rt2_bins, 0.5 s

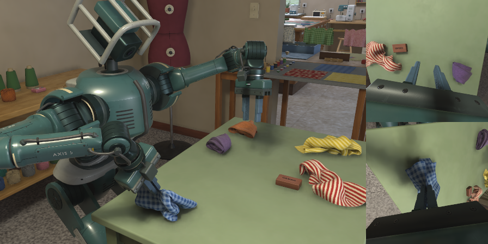R 347 -208 887, 4 53 -84, 6 84 53, 4. L 447 180 976, 9 -19 -98, -96 25 -13, 36. Base. Camera 844 -820 1362, -52 78 -35, 84 55 -2

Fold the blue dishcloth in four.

0 130 151 165 92 143 95 242 122 113 130 102 130 139 163 128 128 128
